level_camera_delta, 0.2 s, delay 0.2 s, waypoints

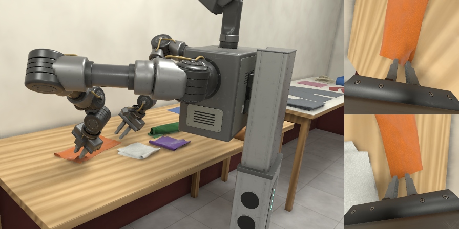R -204 503 1344, -57 82 9, -74 -56 38, 20. L -321 505 1120, -42 82 39, 74 56 -38, 20. Base. Camera 1346, 2 28 96, 100 -7 0

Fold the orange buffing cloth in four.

R507480494500500500500 L504491499499500500500 B500500500
